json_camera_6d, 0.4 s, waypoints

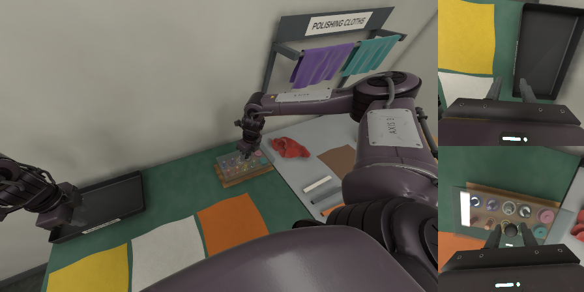R 131 47 722, 0 65 76, 77 -48 41, 42. L -439 224 485, 0 66 75, -39 -69 60, 39. Base. Camera 685, 0 -66 -75
{"right": {"position": [0.131, 0.047, 0.722], "rotation": [-0.635, -0.584, 0.505, 0.772, -0.481, 0.415], "gripper": 0.042}, "left": {"position": [-0.439, 0.224, 0.485], "rotation": [-0.920, 0.296, -0.259, -0.393, -0.693, 0.605], "gripper": 0.039}, "base": [0.000, 0.000, 0.000]}

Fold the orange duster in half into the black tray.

{"right": {"position": [0.125, 0.028, 0.691], "rotation": [-0.665, -0.565, 0.488, 0.747, -0.504, 0.434], "gripper": 0.042}, "left": {"position": [-0.421, 0.224, 0.492], "rotation": [-0.920, 0.296, -0.258, -0.392, -0.693, 0.604], "gripper": 0.039}, "base": [0.000, 0.000, 0.000]}
